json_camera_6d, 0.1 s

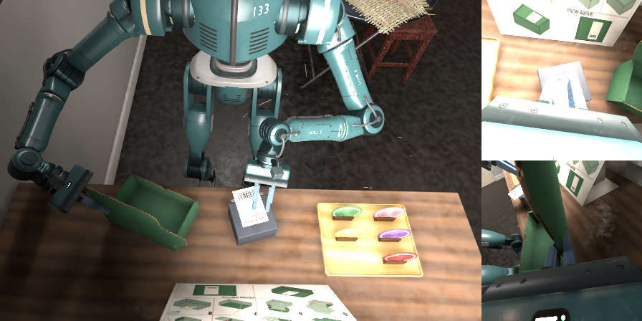R -347 122 830, 74 54 40, -33 81 -48, 7. L 55 123 867, -14 93 33, -99 -16 4, 24. Base. Camera 939, 5 -51 -86
{"right": {"position": [-0.347, 0.122, 0.830], "rotation": [0.584, -0.229, -0.779, -0.328, 0.811, -0.484], "gripper": 0.007}, "left": {"position": [0.055, 0.123, 0.867], "rotation": [-0.093, 0.322, -0.942, -0.986, -0.160, 0.043], "gripper": 0.024}, "base": [0.000, 0.000, 0.000]}

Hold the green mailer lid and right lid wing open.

{"right": {"position": [-0.347, 0.122, 0.830], "rotation": [0.583, -0.229, -0.779, -0.327, 0.812, -0.484], "gripper": 0.000}, "left": {"position": [0.061, 0.121, 0.863], "rotation": [-0.130, 0.323, -0.937, -0.982, -0.175, 0.076], "gripper": 0.024}, "base": [0.000, 0.000, 0.000]}
